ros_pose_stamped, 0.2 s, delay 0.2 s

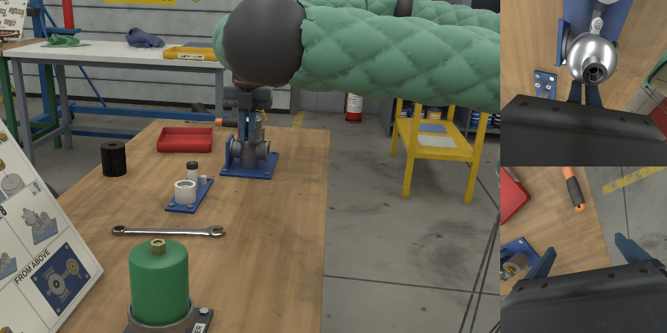R 822 -379 162, 0 0 -100, 0 -100 0, 110. L 738 4 103, 0 0 -100, -99 -14 0, 8. Camera 399 1098 467, 27 -89 -36, -95 -30 2
right_pose: {position: {x: 0.8215, y: -0.3786, z: 0.1617}, orientation: {x: 1.000, y: 0.000, z: -0.001, w: 0.000}}
right_gripper: {position: 0.1100}
left_pose: {position: {x: 0.7376, y: 0.0039, z: 0.1029}, orientation: {x: 0.755, y: -0.656, z: 0.001, w: 0.001}}
left_gripper: {position: 0.0081}

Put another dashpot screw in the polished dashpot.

right_pose: {position: {x: 0.8218, y: -0.3788, z: 0.1620}, orientation: {x: 1.000, y: 0.000, z: -0.001, w: 0.000}}
right_gripper: {position: 0.0700}
left_pose: {position: {x: 0.7378, y: 0.0036, z: 0.1027}, orientation: {x: 0.755, y: -0.656, z: 0.004, w: 0.001}}
left_gripper: {position: 0.0479}
